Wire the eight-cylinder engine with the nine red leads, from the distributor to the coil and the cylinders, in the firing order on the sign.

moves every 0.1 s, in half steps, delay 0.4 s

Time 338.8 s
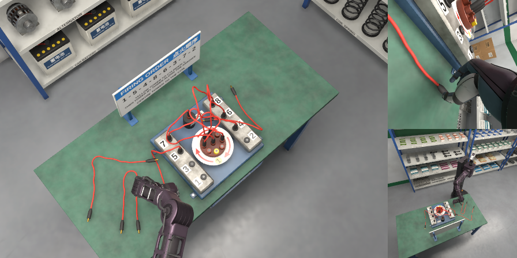C568 R486927345517594470587500549015t513520604i513559605m506536563r492534555l482533550e493839310

Re458478503
Re468484501
hold
hold
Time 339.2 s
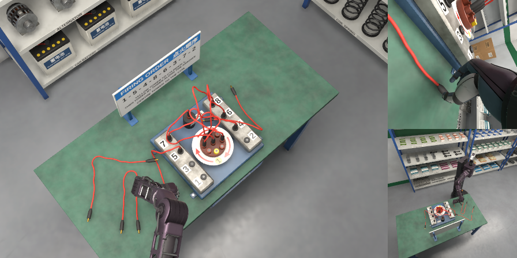C568 R486927345517594470587500549015t513520604i513559605m506536563r492534555l482533550e487835311

hold
R508508489
R515518479498500498500
R518526475
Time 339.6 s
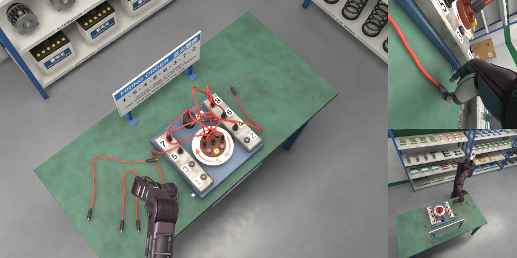C568 R485927345517594470587500549015t513520604i513559605m506536563r492534555l482533550e483832311

R515528477498500498500i500499500
R510528484t500505499i500495499m500500499
R503524493t500502500i500497500m499500500
R502514498t500505499i500496499m500500499
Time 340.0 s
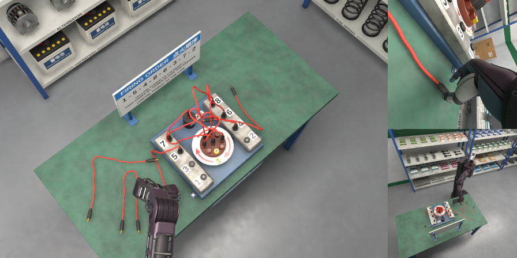C568 R488929343517594469587500549015t513520604i513559605m506536563r492534555l482533550e484833311

Rt500499500i500501500m500500501
Rt500505499i500496499m500500499r500500499l500500499
Rt500502501i500498501m500500501r500499500l501500500
hold
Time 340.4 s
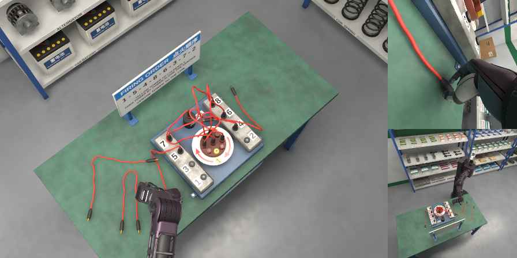C568 R489934341518593469587500549010t513523604i513556605m505536562r492534555l482533550e485837312

Rt500502501i500498501r500500501
Rt500505500i501495500
Rt500506500i501494500
Rt500502499i500497499
